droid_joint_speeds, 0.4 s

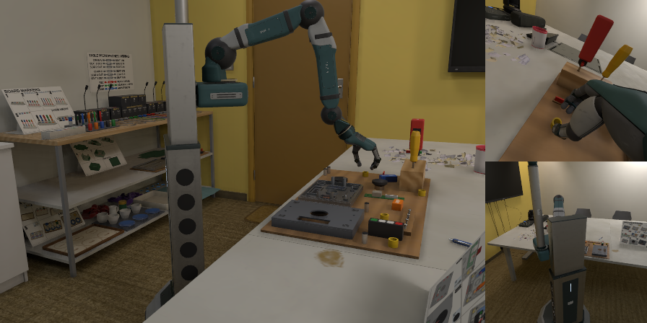R joints 20 62 110 -33 30, 576 -157 57, 23 24 -94, 72 -69 0, 34, tips 15 22 124, 21 71 125, 4 71 125. Torso joints 737. Base. Camera -194 -1507 416, 21 95 -22, 98 -22 -1

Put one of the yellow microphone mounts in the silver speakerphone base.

[-0.01, 0.17, -0.11, -0.07, 0.00, 0.65, 0.000, 0.000, 0.000, 0.000, 0.000, 0.000, 0.000, 0.000, 0.000, 0.000, 0.000, 0.000, 0.000]
